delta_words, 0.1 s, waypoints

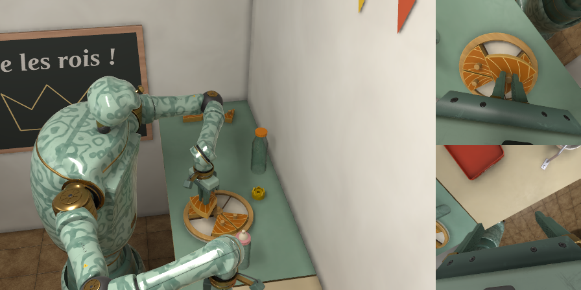R 19 1042 680, 0 100 0, -15 0 -99, 110. L -40 1181 1207, 0 100 0, -65 0 76, 14. Base. Camera 1293, 0 61 79, 100 -1 0

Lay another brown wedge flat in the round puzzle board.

R right 0 L down 5 near 31 ccw 7 close 14 B500499500
